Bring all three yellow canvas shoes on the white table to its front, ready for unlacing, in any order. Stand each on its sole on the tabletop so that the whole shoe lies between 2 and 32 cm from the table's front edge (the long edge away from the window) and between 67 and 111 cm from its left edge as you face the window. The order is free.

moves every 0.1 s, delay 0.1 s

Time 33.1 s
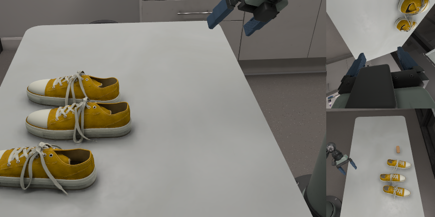C536 R536589459453578540413467463094e581551451

hold
R495503499499501501500
R487508498498502501500
R477513496493507505500
R468518494487513510500
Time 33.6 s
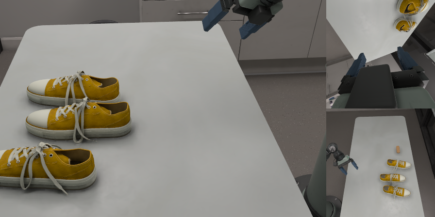C536 R532591458452579540413464466094e579553451

R467519494481518513500
R468518494478521514500
R472517494477521514500
R471516494476522514500
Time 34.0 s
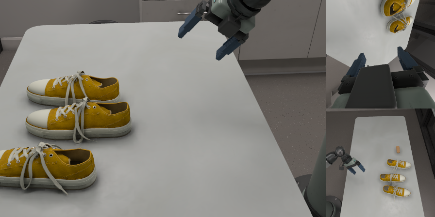C536 R519599455447579531417444503094e569559452

R472516494476522512500
R472516495476521511500
R471516494475521511500
R472516494474521510500
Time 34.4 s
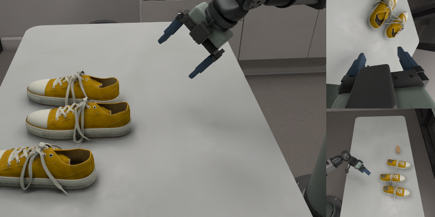C536 R506606453442579520436440549094e561565454

R471516494473522509500
R472515494474521507500
R471515494473521507500
R472516494473521506500
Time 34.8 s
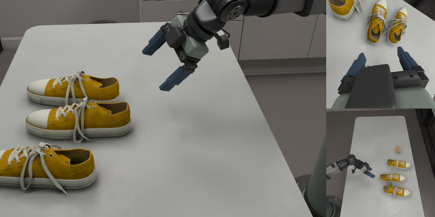C536 R494613450437577509465461585094e552571457

R471517495474519505500
R467519494476518504500
R470517494482513502500
R476513496490507501500
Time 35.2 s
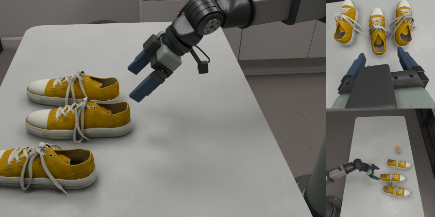C536 R480621447433574499493494600094e542579460

R486508498
hold
R500500500500500500500
R501500500
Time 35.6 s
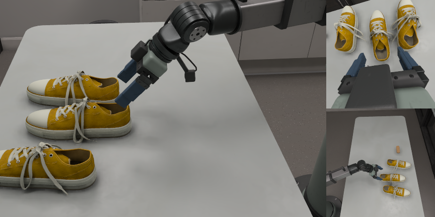C536 R475624446433574498496500600094e536582459

hold
R497504500
R492510499
R485518499
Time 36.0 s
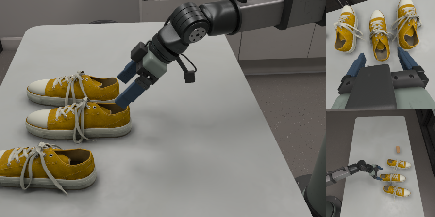C536 R475625446433574498496500600094e536583459

R479525499500501500500
R474529499
R473529499
R476525500
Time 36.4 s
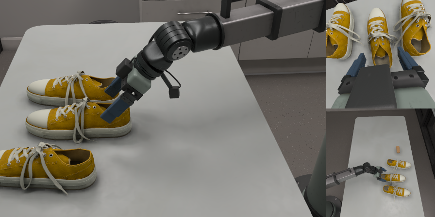C536 R465636446433574498497500600094e528591458

R480521500
R485516499
R488512499500500500460
R492508500500500500460
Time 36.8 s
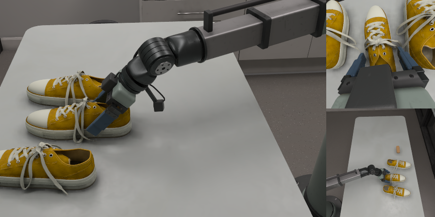C536 R457644445433574498497500600094e519599457

R496504500500500500460
R499501500500500500460
R500500500500500500460
R500500501500500500460
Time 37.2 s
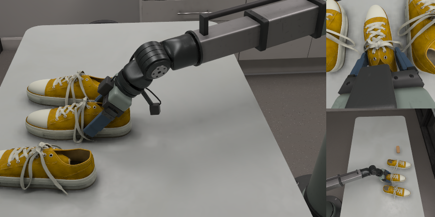C536 R455646445433574498497500600079e517601457

R500500501500500500490
R500500501501500500490
R500500501501500500490
hold
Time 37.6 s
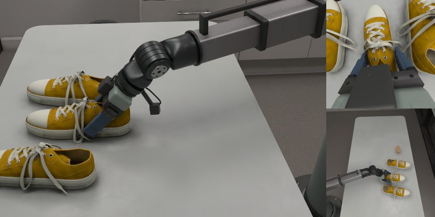C536 R455646445433574498497500600078e517601457

hold
R500489500
R500477500
R500472499
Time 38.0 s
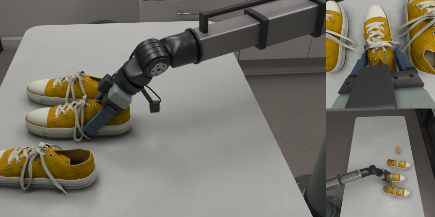C536 R455643445433574498497500600077e516600457

R500474500
R500484500
R500493500
hold
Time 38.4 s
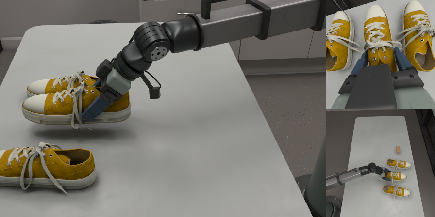C536 R455635445433574498497500600077e516591457

hold
R509500498
R520500496
R534499492
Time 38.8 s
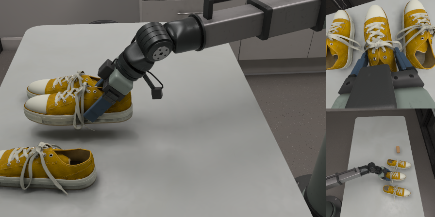C536 R458635445433574498497500600077e518591457

R545499489500499501500
R551499489
R554499488500498500500
R554499488500498500500
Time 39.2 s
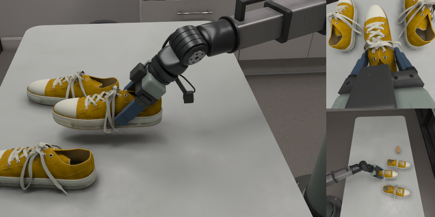C536 R480635440433574497495499600077e541592454

R554499487
R553500488500499500500
R553501488500498500500
R554502488
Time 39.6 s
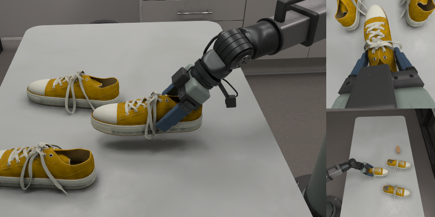C536 R501635436433574496494500600077e557592452

R552503488500498500500
R552507488
R549511489
R538516491
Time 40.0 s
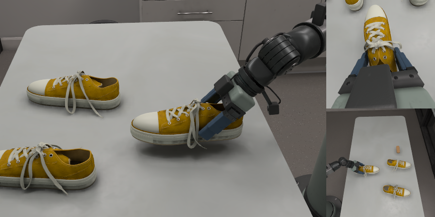C536 R523637431433574495492499600077e578593451

R525519494
R512518497
R504514499
R500507500
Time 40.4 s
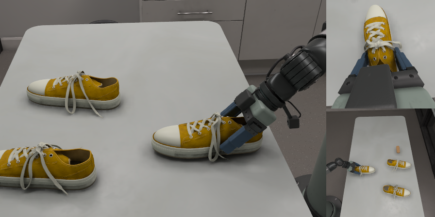C536 R533645429433574495492499600077e589599449

hold
hold
R500500500500500500518
hold
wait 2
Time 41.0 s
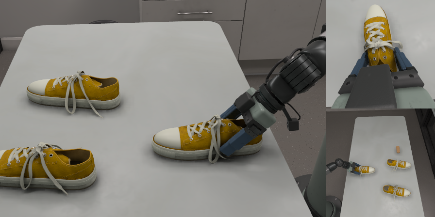C536 R533646429433574494492500600077e589601450

hold
hold
hold
hold
R500490500
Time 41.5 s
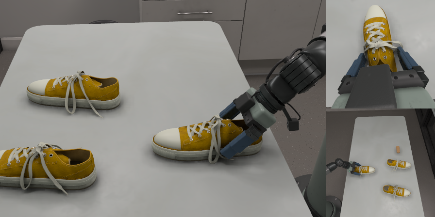C536 R533646429433574494492500600094e589601449

R499479500
R497467502
R493458505
R482460512500500499500
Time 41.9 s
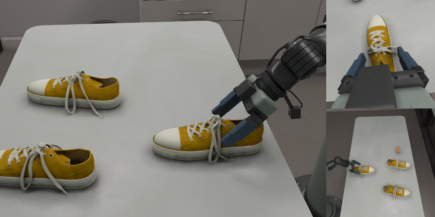C536 R532635429433574494492500600094e589594450

R471468520500501499500
R463479526500503497500
R461489527500505496500
R458496529500505496500
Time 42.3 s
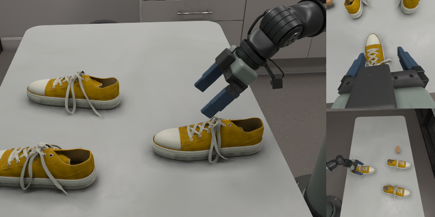C536 R519623438436577496494500600094e578581455

R458499529500505496500
R458501530500505495500
R459502529500505495500
R459503529500505496500
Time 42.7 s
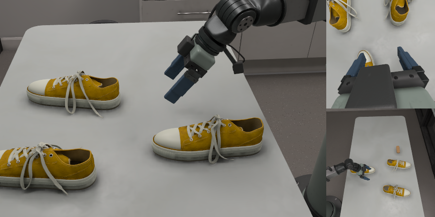C536 R501623450441581500502501600094e559578462

R459504529500506496500
R459506530500506496500
R460506529500505496500
R459507529500504496500
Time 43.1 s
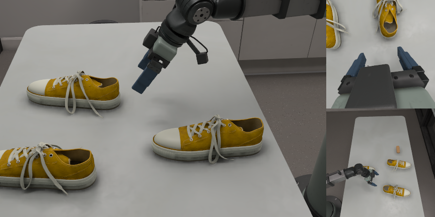C536 R483625463447585505510501600094e539578469

R462508526500503497500
R471507520501502499500
R482505513
R491502506500501500500
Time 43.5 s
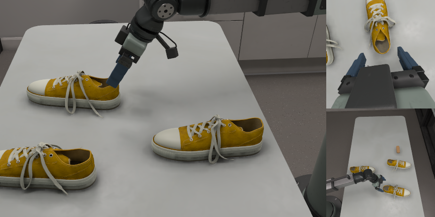C536 R469628472450586507513500599094e522579477

R497500502
hold
hold
hold
hold
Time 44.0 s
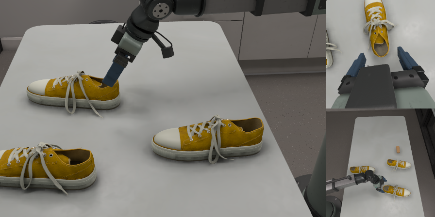C536 R467628474450587507514500599094e519580478

R495506500
R488512501
R481519502
R477523503
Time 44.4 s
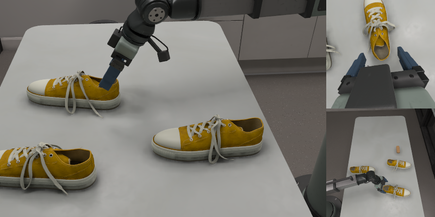C536 R464631474450587507514500599094e517582478

R473527504
R474525504
R478522503
R484517503
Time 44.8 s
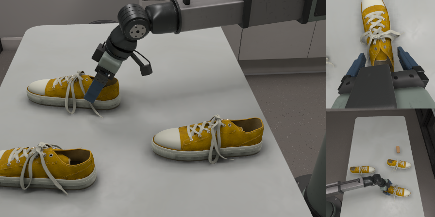C536 R452644475450587507514500599094e504593479

R488512502
R490510501500500500460
R494506501500500500460
R497503501500500500460
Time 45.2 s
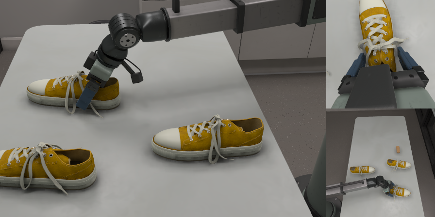C536 R448648476450587507514500599094e501597479

R499501500500500500460
R500500500500500500460
R500500500500500500460
R499500500500499500490
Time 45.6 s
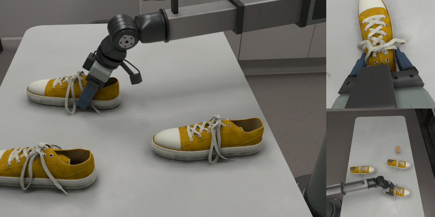C536 R448648476450587507514500599077e500597479

R499500500500499500490
R500500500500500500490
R500500500500500500490
R500500500500500500490
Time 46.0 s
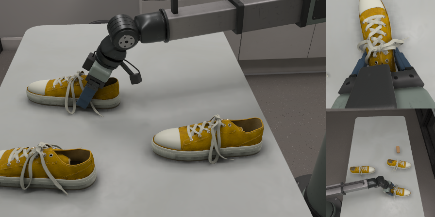C536 R447648476450587507514499599073e500597479

R500500500500500500490
R500498500
R500488500
R500477500
R500473500
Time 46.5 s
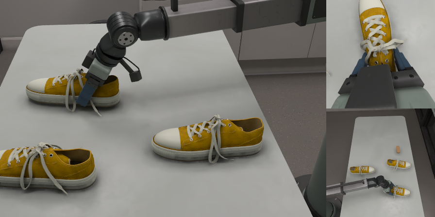C536 R447645476451587507514499599072e500596479

R500475500
R500483500
hold
hold
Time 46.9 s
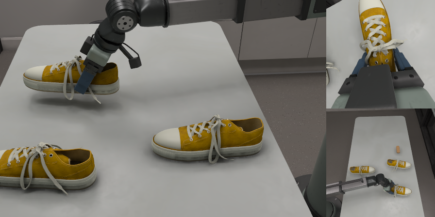C536 R447637476451587507514500599072e500587479

hold
R500499500500500501500
hold
R504499499
R512499498
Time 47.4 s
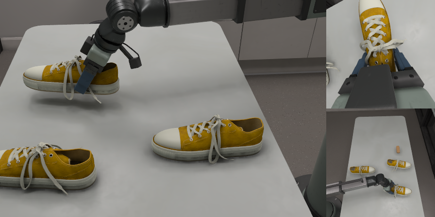C536 R448637476450587507514500599072e500587479

R524499497
R536499495500498501500
R545499493500497500500
R549500492500496500500
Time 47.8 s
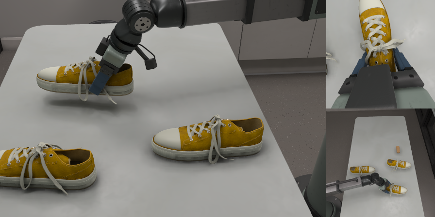C536 R462637474450586506511500599072e515587478

R550500492500495500500
R552499491500494500500
R551499492500494500500
R552499492500495500500
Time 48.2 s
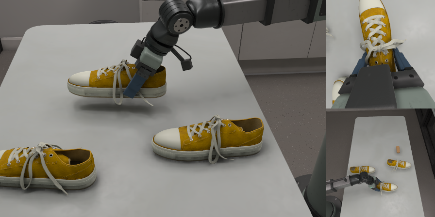C536 R481637471450587503504499600072e531587478

R552500492499495500500
R551500492499495500500
R552501491500494500500
R550502492500495501500
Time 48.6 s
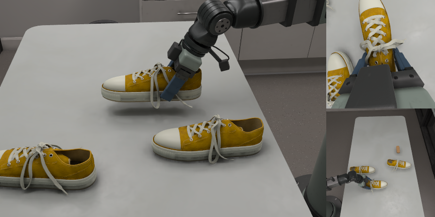C536 R504637468450587498497500600072e553588479

R551505492500495501500
R549510493500497500500
R541514493500498500500
R530518495
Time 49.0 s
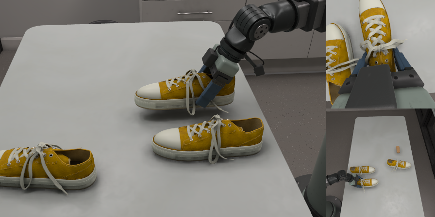C536 R525641465450586496491500600072e573590479

R516517498
R507515500
R502510500
R500505500
